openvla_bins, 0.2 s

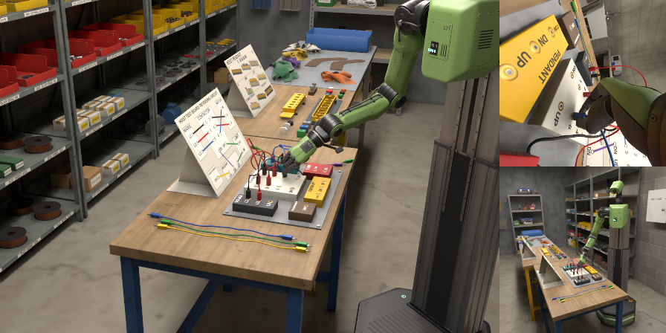R 128 16 2025, -57 58 58, -51 30 -81, 0, tips 14 37 124, 16 59 124, 6 45 63, -10 43 56. Base. Camera 1676, 1 -92 -40

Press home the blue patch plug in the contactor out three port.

130 130 130 129 128 126 0 128 128 128 128 128 128 128 128 128 128 128 128 128 128 128
